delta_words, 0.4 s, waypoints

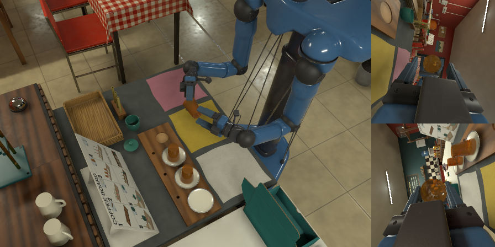R 48 1130 945, -4 0 -100, 1 100 0, 59. L 95 1132 878, -85 0 53, 0 -100 0, 75. Base. Camera 2130, 2 81 59, 100 -3 0

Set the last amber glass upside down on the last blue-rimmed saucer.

R right 0 tipaway 0 close 5 L left 13 down 1 away 28 tipaway 0 close 3 B500500500
